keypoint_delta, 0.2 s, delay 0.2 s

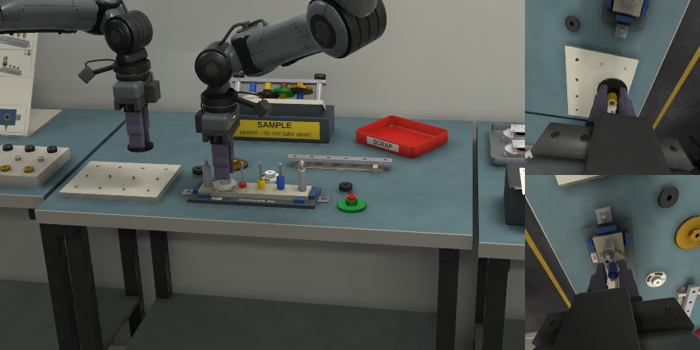R -101 639 1533, 0 100 0, 22 0 98, 22. L -261 583 1570, 0 100 0, -21 0 -98, 18. Base. Camera 693, -2 39 92, 100 4 0

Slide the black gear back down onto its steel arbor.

R500493500498501488502501511 L500500500504500517496500483 B500500500
